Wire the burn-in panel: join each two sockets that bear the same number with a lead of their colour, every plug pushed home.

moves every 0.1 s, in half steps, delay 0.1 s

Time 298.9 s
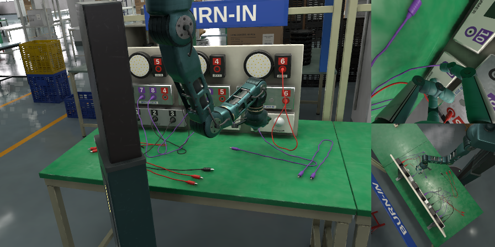C523 R558645571515571569515429569037t500530606i522513652m478513652e503608503

R434508439504442498500
R434512452504438498500
R438512466501436498500
R446510477501436498500
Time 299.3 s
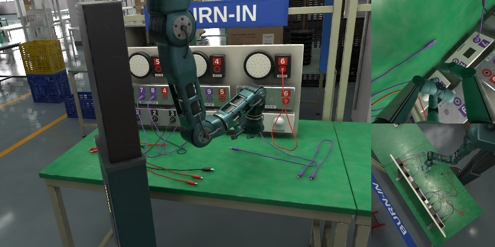C523 R545646561489569572488427567037t500530606i522513652m478513652e497610497

R459508493500436500500
R471506507500436500500
R489504530499436502500
R502504548497436500500
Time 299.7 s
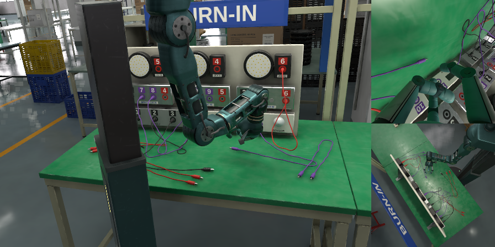C523 R536648561454568557455427552037t500530606i522513652m478513652e502609501

R512508558496440499500
R515516558495448496500
R512528543497464497500
R507536526498480499500
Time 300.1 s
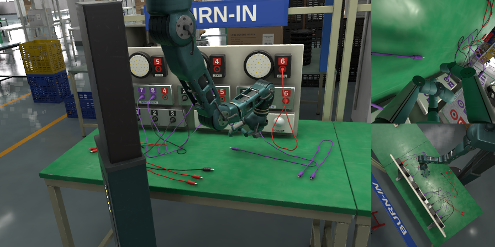C523 R539651572437570534438429533037t500530606i522513652m478513652e514602515

R502532510500492497500
R502522501
hold
hold
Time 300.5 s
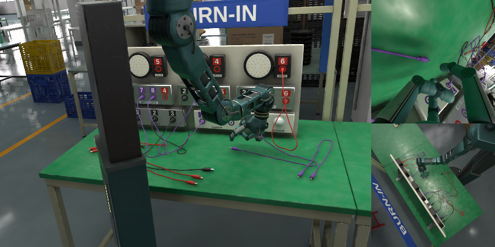C523 R539656573437571531436429531037t500530606i522513652m478513652e515601516

hold
hold
hold
R503514497500504500500
R505528494500508500500
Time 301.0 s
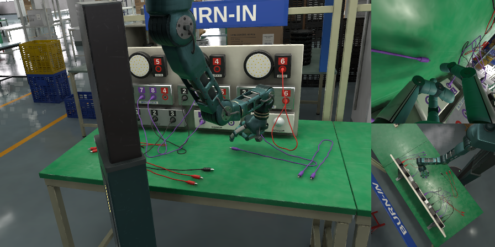C523 R539657573437571531436430531037t500530606i522513652m478513652e515601516

R505536491499510502500
R506540492500508500500
R505536494500506500500
R503528497
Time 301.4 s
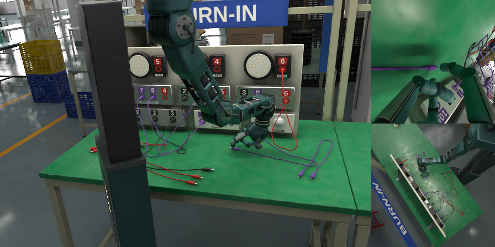C523 R540665571439571535439429535037t500530606i522513652m478513652e515601515

R500518500
R500512500
hold
hold
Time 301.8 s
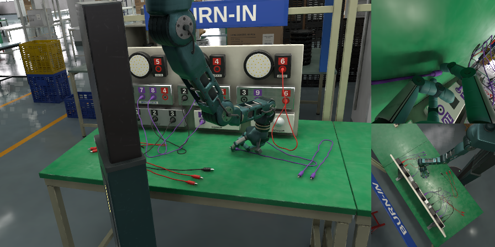C523 R540668571439571535439429536037t500530606i522513652m478513652e516601515

hold
Ri491495500m509495500
Ri480488491m520488491
Ri478487487m522487487
Ri478487486m522488486
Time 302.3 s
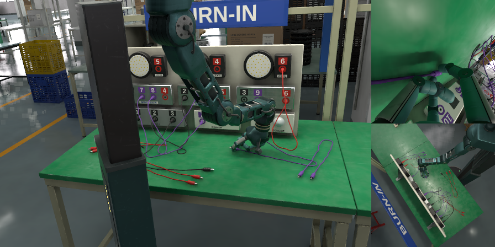C523 R540668571439571536439429536027t500530606i515509652m485509651e516601515

Ri479488484m521488484
hold
hold
hold
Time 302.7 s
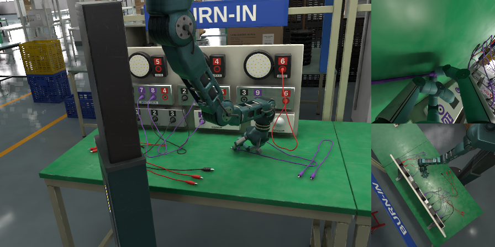C523 R540668571439571536439429536021t500530606i511507649m489506649e516601515

hold
R500490500
R500474500
R502450501
R500438500
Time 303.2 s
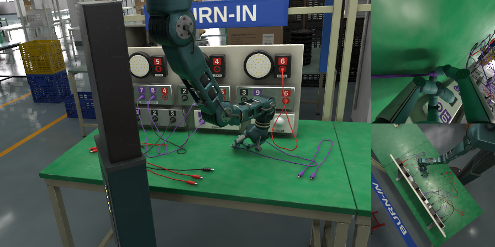C523 R540664571439571535439429536021t500530606i511506649m489506649e515602515

R500456500
hold
R500498500
hold
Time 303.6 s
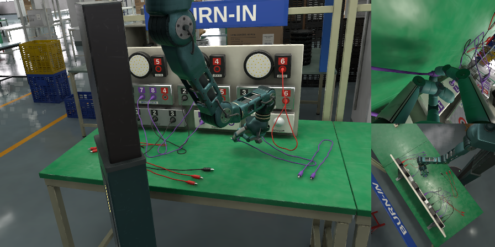C523 R540657571439571535439429536020t500530606i511506649m489506648e514602514

hold
R481498498501514498500
R461494494503530497500
R443490491503544497500
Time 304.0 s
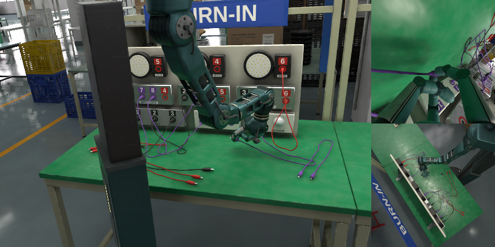C523 R537656571444571542442430542020t500530606i511506649m489506648e509605510

R439486492504552495500
R444486499505556494500
R455486505505556491500
R470486515503556487500
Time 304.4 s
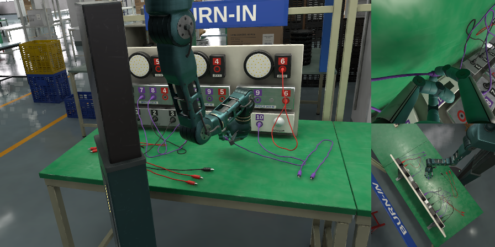C523 R527654570465572560457431558020t500530606i511506649m489506648e496610501

R484486523500556484500
R496486530498554483500
R507486536497552482500
R517486547495552481500
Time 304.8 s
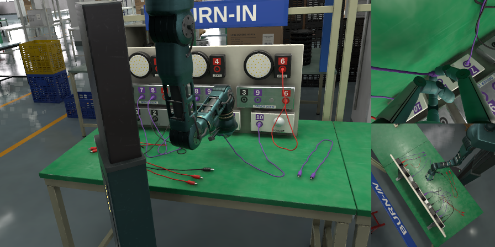C523 R525651577504575566477436573020t500530606i511506649m489506648e488611495

R523486554492552481500
R527488560491548483500
R526488564488540486500
R522490559492526491500
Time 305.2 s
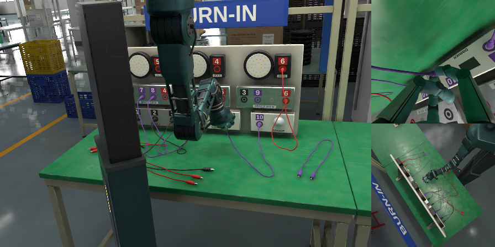C523 R531648587533576556494442581020t500530606i511506649m489506648e490610505

R517494549498512496500
R512498530500504500500
R506500518
R502500507500500500500
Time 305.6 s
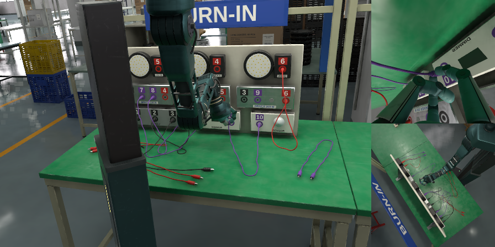C523 R534647596540576551500445583020t500530606i511506649m489506648e493606518

R500500503
hold
hold
hold
R500508503501504498500
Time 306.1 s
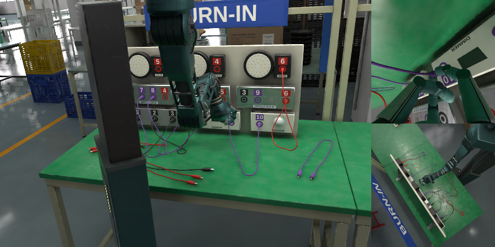C523 R534647597540576551500445583020t500530606i511506649m489506648e493605520

R501516506503506500500
R499520507503508500500
R499518507
R498514506500504500500
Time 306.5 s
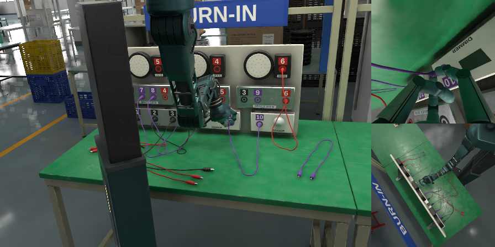C523 R534651598543575550503443582020t500530606i511506649m489506648e493605520

R499508504500504500500
R502504504
R503502505
R503500505
